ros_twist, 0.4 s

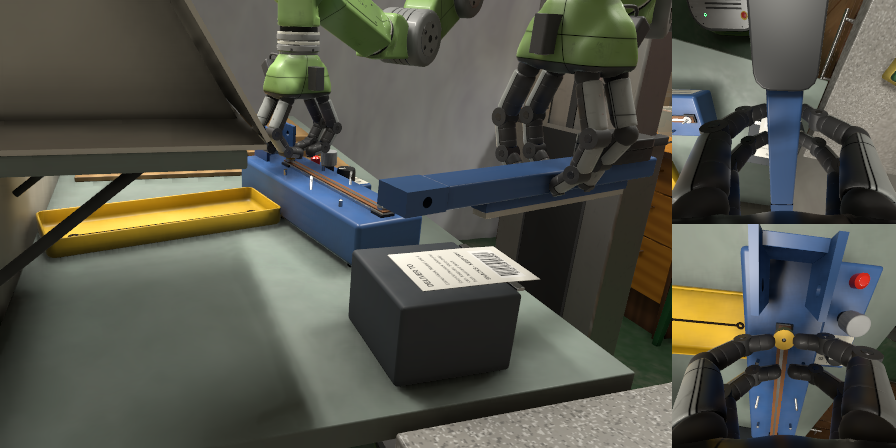R 522 -19 78, 0 3 -100, -99 -11 0, 16, tips 19 -16 130, 18 17 130, -18 11 129, -18 -11 129. L 483 396 160, 0 0 -100, 1 100 0, 29, tips 19 22 146, 18 -23 146, -18 -23 146, -18 22 146. Base. Camera 926 731 292, -50 -79 -35, -85 52 5

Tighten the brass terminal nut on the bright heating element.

right_twist: {linear: {x: 0.021, y: -0.005, z: 0.001}, angular: {x: 0.00, y: -0.01, z: -1.15}}
right_gripper: {position: 0.020}
right_thumb: {thumb_x: 0.000, thumb_y: -0.013, thumb_z: 0.006}
right_index: {index_x: 0.000, index_y: 0.014, index_z: 0.006}
right_middle: {middle_x: 0.000, middle_y: 0.012, middle_z: 0.006}
right_ring: {ring_x: 0.000, ring_y: -0.016, ring_z: 0.008}
left_twist: {linear: {x: 0.000, y: 0.000, z: 0.000}, angular: {x: 0.00, y: 0.00, z: 0.00}}
left_gripper: {position: 0.014}
left_thumb: {thumb_x: 0.000, thumb_y: 0.000, thumb_z: 0.000}
left_index: {index_x: 0.000, index_y: 0.000, index_z: 0.000}
left_middle: {middle_x: 0.000, middle_y: 0.000, middle_z: 0.000}
left_ring: {ring_x: 0.000, ring_y: 0.000, ring_z: 0.000}
cmd_vel: {linear: {x: 0.000, y: 0.000}, angular: {z: 0.000}}
